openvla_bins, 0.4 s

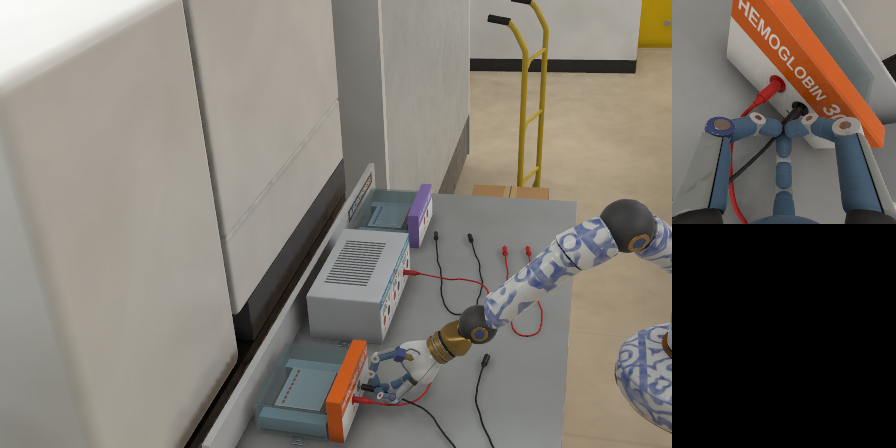R 79 331 1653, -76 56 33, -5 -56 82, 5, tips 0 -11 133, 9 5 131, -9 5 133. Base. Camera 1109, -7 -88 -47

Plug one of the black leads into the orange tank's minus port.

124 126 128 128 128 128 0 128 127 128 128 128 128 128 128 128 128 128 128
